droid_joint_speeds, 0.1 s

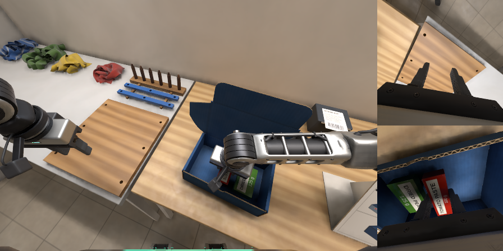R joints 55 39 -94 123 42 -89 115, 318 -129 44, 18 -9 -98, 45 89 0, 39. L joints 67 85 -77 137 76 -80 53, 313 301 183, 14 0 -99, 0 100 0, 50. Torso joints 475. Base. Head 0 52. Camera 115 0 541, 62 0 -79, 0 -100 0

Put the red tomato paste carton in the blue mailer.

[-0.12, 0.00, -0.07, -0.12, -0.15, 0.14, -0.02, 0.66, 0.00, 0.00, 0.00, 0.01, 0.00, 0.00, 0.01, 0.54, 0.000, 0.000, 0.000, 0.00, 0.00, 0.00]
